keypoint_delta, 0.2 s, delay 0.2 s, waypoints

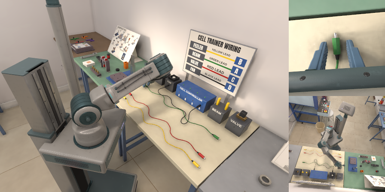R 39 687 1088, -25 91 33, 79 0 61, 34. Base. Camera 1555, 2 59 81, 100 -4 0

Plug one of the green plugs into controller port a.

R499502501528500520474501480 B501500500
